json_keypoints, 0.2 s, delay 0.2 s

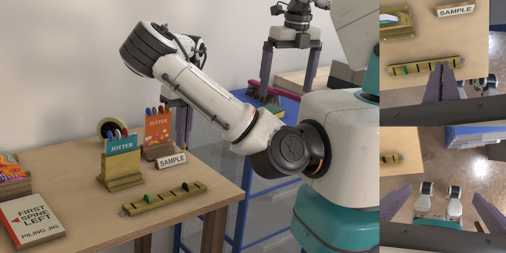R 372 14 295, 0 0 -100, 0 -100 0, 128. L 427 279 142, 0 -1 -100, 24 -97 1, 3. Base. Camera -583 712 671, 84 -37 -40, -38 -92 8
{"right": {"points": [372.0, 13.8, 415.0, 372.0, 88.0, 295.1, 371.9, -60.0, 294.9]}, "left": {"points": [426.6, 279.6, 262.0, 429.8, 267.3, 142.1, 424.1, 290.0, 141.9]}, "base": [0.0, 0.0, 0.000]}

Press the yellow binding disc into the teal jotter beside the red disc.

{"right": {"points": [372.1, 13.8, 415.0, 372.1, 88.0, 295.1, 372.1, -60.0, 294.9]}, "left": {"points": [469.8, 342.8, 319.0, 472.4, 332.9, 199.0, 467.5, 352.3, 199.0]}}
